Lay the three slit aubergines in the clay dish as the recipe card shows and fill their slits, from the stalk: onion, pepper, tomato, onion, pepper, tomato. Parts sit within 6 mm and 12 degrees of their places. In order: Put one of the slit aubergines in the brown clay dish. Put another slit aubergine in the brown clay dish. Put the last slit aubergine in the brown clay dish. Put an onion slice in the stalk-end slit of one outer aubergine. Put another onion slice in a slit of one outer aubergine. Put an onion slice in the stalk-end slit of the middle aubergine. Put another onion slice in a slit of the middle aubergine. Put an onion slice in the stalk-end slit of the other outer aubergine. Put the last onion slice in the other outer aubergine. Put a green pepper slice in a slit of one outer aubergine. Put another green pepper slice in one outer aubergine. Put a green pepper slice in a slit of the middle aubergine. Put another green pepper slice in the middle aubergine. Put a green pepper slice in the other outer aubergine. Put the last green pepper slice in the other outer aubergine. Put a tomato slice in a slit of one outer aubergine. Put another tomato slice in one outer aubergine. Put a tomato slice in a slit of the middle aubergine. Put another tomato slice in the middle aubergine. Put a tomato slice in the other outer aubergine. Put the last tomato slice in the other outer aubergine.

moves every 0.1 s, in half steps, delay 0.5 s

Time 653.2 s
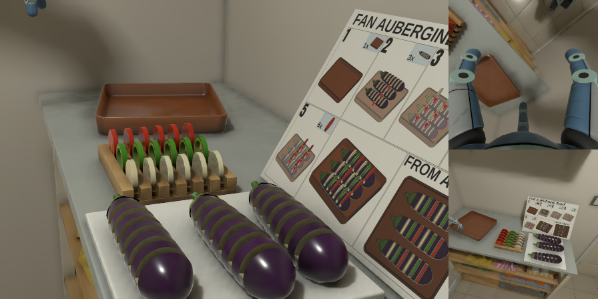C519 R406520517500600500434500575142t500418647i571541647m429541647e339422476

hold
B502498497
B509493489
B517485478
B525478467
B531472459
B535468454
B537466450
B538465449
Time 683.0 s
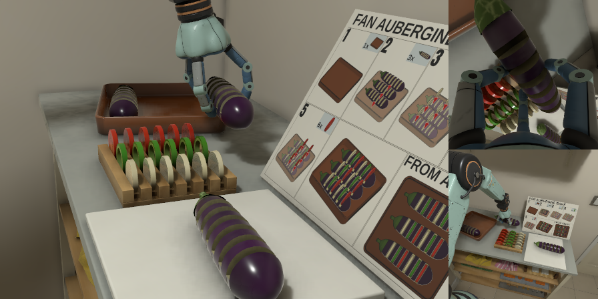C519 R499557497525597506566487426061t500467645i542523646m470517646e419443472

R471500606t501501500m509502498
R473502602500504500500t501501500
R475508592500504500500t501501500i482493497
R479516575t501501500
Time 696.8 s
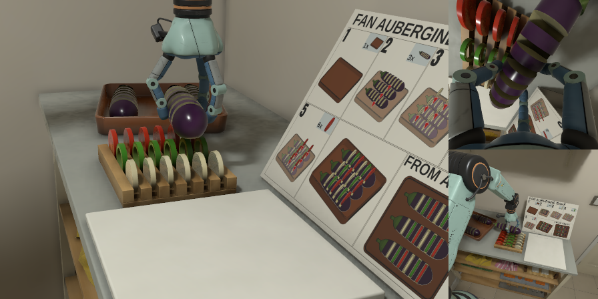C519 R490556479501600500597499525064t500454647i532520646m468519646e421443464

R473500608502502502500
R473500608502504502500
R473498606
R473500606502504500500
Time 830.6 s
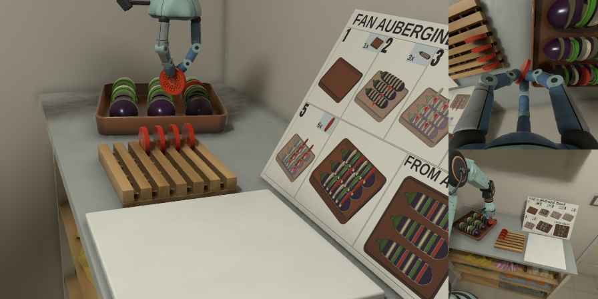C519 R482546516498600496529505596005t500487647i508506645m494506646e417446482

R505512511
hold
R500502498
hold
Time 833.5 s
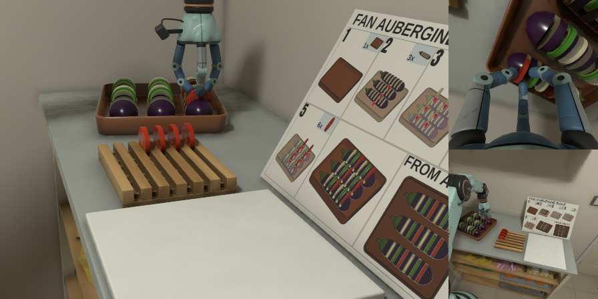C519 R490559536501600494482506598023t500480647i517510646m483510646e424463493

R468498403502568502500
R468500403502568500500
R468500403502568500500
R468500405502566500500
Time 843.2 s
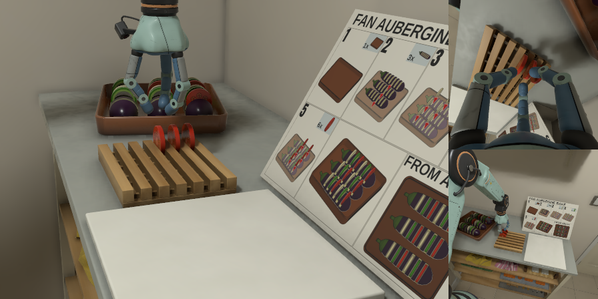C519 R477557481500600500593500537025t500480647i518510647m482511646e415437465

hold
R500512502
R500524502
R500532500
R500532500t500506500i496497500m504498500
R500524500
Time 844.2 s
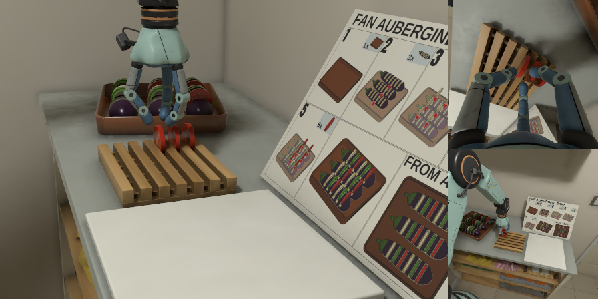C519 R477563481500600500593500537025t500480647i518510647m482511646e418440466

Ri500500499m505497500
Rm505496499
Rt500503499i499498499m502498499
Rt500507498i494496498m504497497
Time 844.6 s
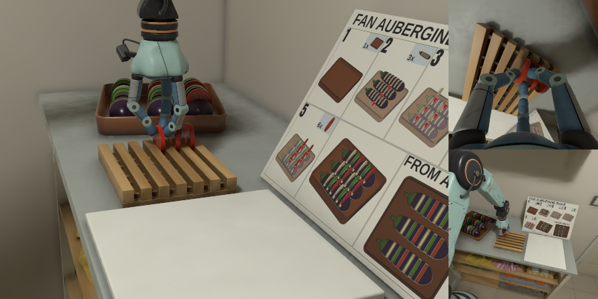C519 R477566481500600500593500537014t500487648i513508647m486508647e419441466

Rt500508497i493495497m505496496
hold
Rt500507497m504495497
R500498500t500506497i497496498
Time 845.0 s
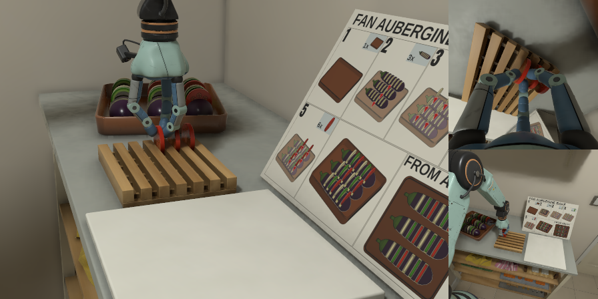C519 R477566481500600500593500537011t500486647i512508647m490506647e419442466

R500490500m503495498
R500476500
R500454500
R500434502500498500500
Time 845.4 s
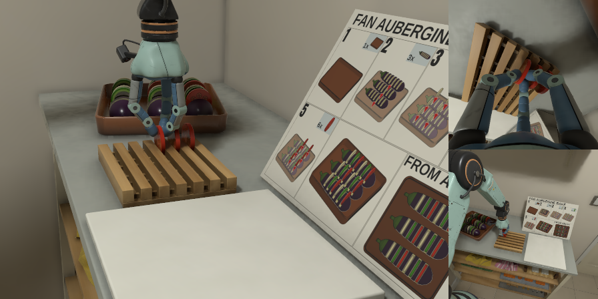C519 R477566481500600500593500537006t500488647i509507646m492506646e419442466

R508428515500490500500i498495498m502494498
R514436534500476502500
R518458562498456502500
R519478586498440502500
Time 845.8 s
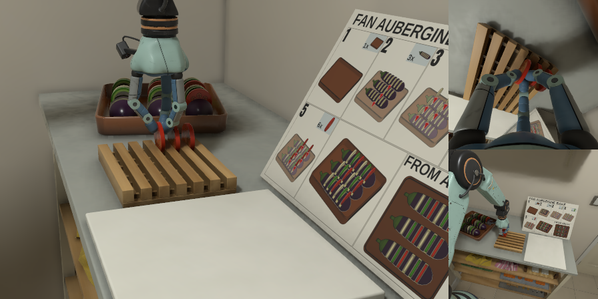C519 R477562481500600500593500537006t500488647i508507646m492506646e416439465

R512494597496432502500t500507497i500495499m500495499
R502500598496432502500
R492500600498432502500
R486500598498432502500
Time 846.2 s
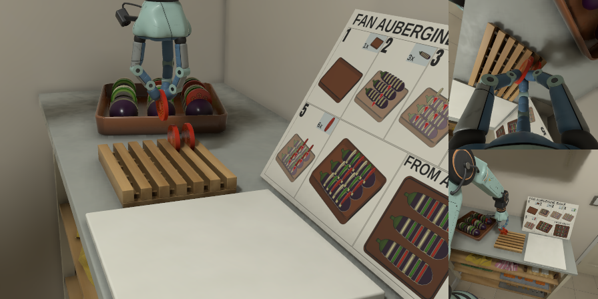C519 R479548486500600500587500549005t500487647i508506645m492505646e412436467

R478502596498432500500
R471504592498432500500
R465514577498438500500
R469524556498450500500
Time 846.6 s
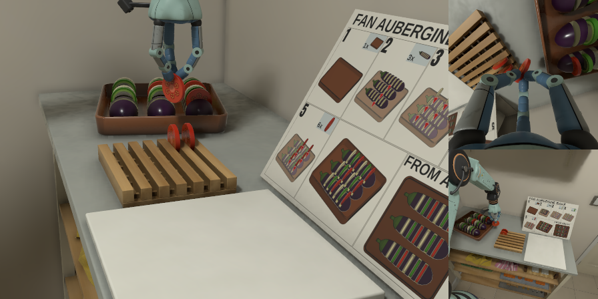C519 R481546507498600497552504585005t500487647i508505645m492505646e415441477

R480520531500472500500
R493510511
Rt500508496i501495499
R502502500500500500500
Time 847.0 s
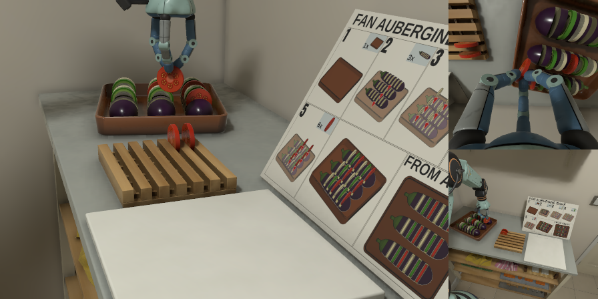C519 R475547527500600494503506600005t500487647i508505645m492505646e413445487

hold
hold
hold
R496504500500498500500
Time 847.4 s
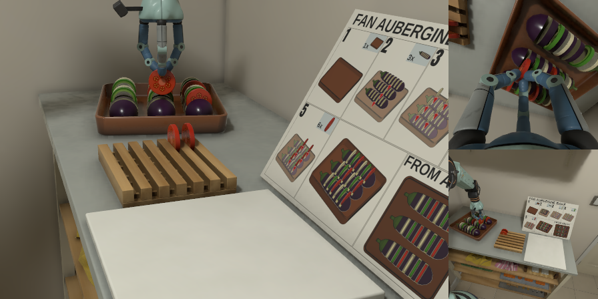C519 R472551533501600493485507599005t500487647i508505645m492505646e412446490

R494510499498496500500
R494516499
R498520500
R500526500
R500530500
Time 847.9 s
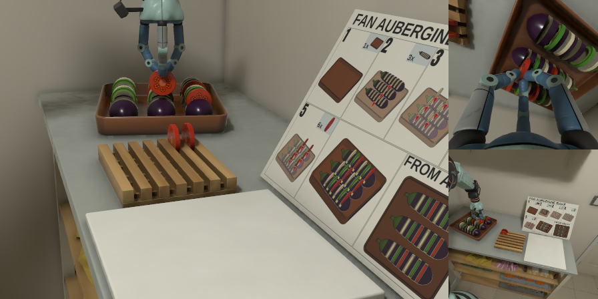C519 R472551533501600493485507599005t500487647i508505645m492505646e413446490

R500528500
R500524500t500506497i501497500m500497499
R500516500t500502499i500499500m500499500
R498508502t500499500i501501500m499501500
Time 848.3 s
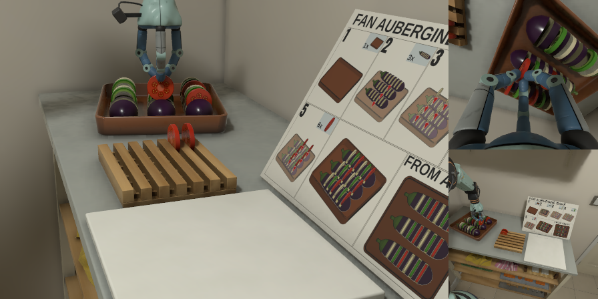C519 R471555533501600492483508598005t500487647i508505645m492505646e414448491

Rt500497500i503502500m497501500
Rt500495500i505502500m495502500
Rt500494500i508503501m491504501
Rt500496499m493503501
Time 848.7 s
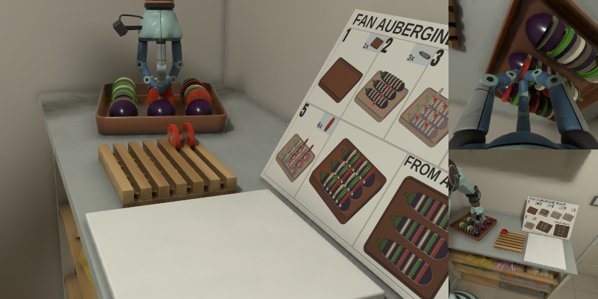C519 R471561533501600492483508598005t500487647i508505645m493505646e415450492

Rt500499499i504502501
hold
R500498500t500501500
R500482500
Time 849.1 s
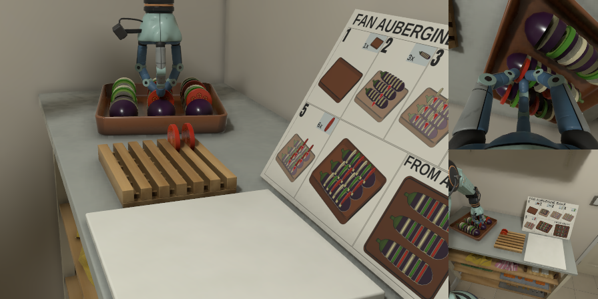C519 R471561533501600492483508598013t500483647i511507645m490507646e415451492

R500466496500502500500t500498500i502501500m498501500
R495468472500518500500t500498500
R489480445502536500500
R493490424504552500500
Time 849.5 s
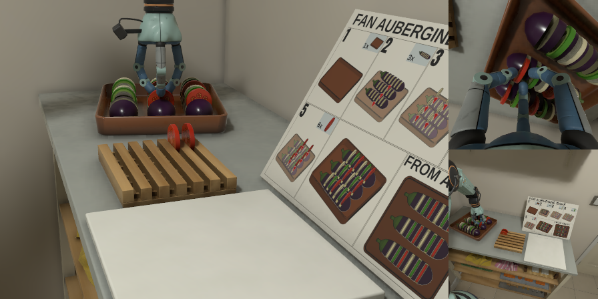C519 R471561533501600492483508598022t500480646i516509646m484509646e415450492

R499496413504562500500
R507500412504564500500
R513500414502564500500
R520500415502564500500
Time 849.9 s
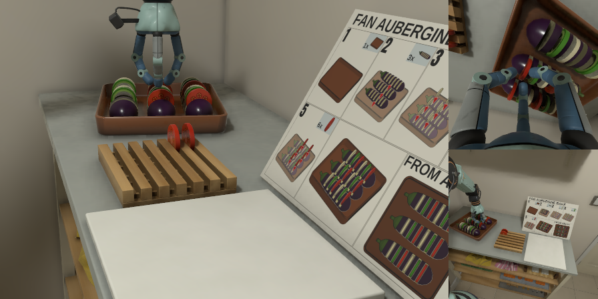C519 R469555528500600493497507600025t500479646i518510646m482510646e412445488

R526500416502564498500
R532500417502566498500
R537502423502564498500
R540508433502558498500
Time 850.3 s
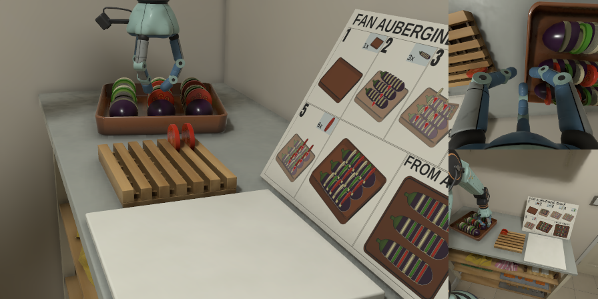C519 R471555509498600497544504590026t500479646i518510646m482510647e412439478

R540514447502548498500
R526514467500530498500
R511508489
R502504498
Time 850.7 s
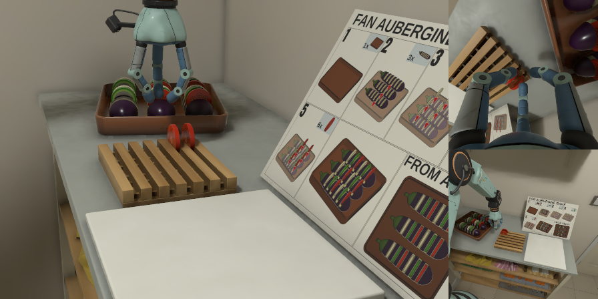C519 R477555491499600499581501558026t500479646i518510646m482510647e415438469

hold
hold
hold
R500512502
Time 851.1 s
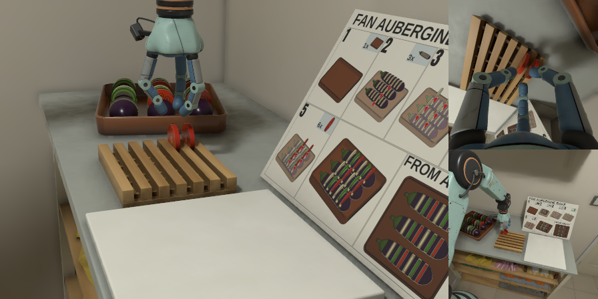C519 R483557483500600500593500537026t500479646i518510646m482511647e418441466

R498526502
R500532502
R500530500t500505500i496498500m504498500
R500524500
R500516500m504498500
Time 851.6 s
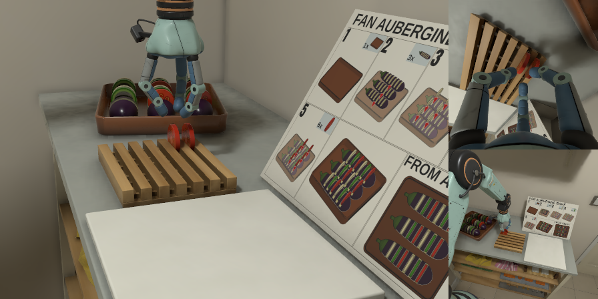C519 R483558483500600500593500538026t500479646i518510646m482511647e419441466

R500508500t500505500i496498500m504497500
R500504500i496498500m504497500
Rt500505500i496498500m504497500
Rt500499500i496497500m501500500
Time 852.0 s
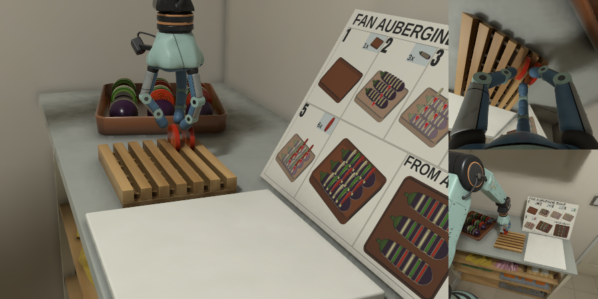C519 R483564483500600500593500538022t500481646i517510646m483510647e422444467

Ri496497500
Ri495496500
Rt500503499i499498499m503498499
Rt500507498i496497497m507496497
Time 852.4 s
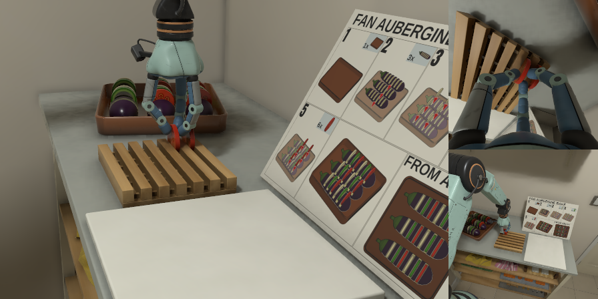C519 R483566483500600500593500538013t500486647i512508647m487507647e422445467

Rt500508497i495496496m508495496
hold
R500498500i495495497m503496498
R500490500i496495497
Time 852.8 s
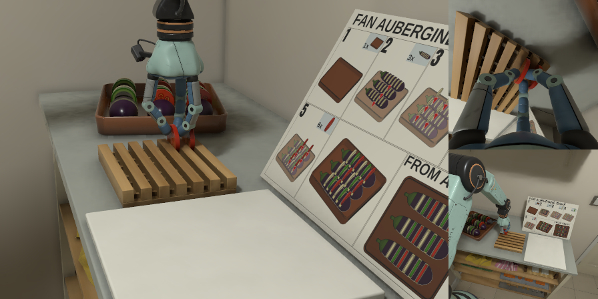C519 R483566483500600500593500538011t500484647i509506647m488507647e422445467

R500478500
R500454500
R498434502
R493428511500494500500i497495497m502495498
